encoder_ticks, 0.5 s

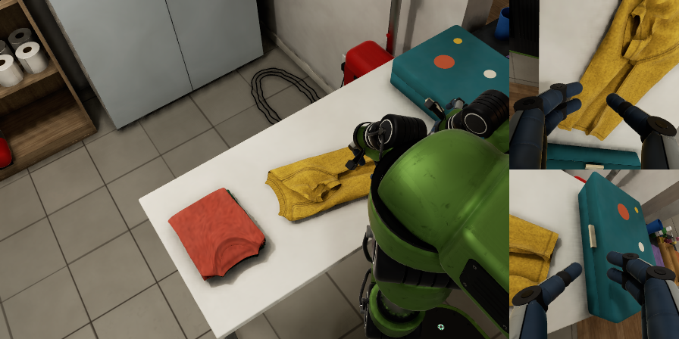R joints -11 -22 138 0 -87 78, 434 -244 149, 60 -53 -61, -3 -77 64, 30, tips 0 -24 145, 12 24 147, -12 23 147. L joints -40 0 120 -29 -86 -134, 438 -16 120, 8 -10 -99, 98 19 6, 30, tips 0 24 145, 12 -23 147, -12 -23 147. Torso joints 632. Base. Camera -92 488 1136, 55 -22 -81, -51 -85 -12
1928,1803,3617,2049,1053,2934,30,0,-24,145,12,24,147,-12,23,147,1591,2048,3413,1721,1071,525,30,0,24,145,12,-23,147,-12,-23,147,632,0,0,2048

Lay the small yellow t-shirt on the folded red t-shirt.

1987,1848,3614,2148,1008,3067,31,0,-24,146,12,23,147,-12,24,147,1544,2054,3409,1692,1046,578,29,0,24,145,12,-23,147,-12,-23,147,632,0,0,2048
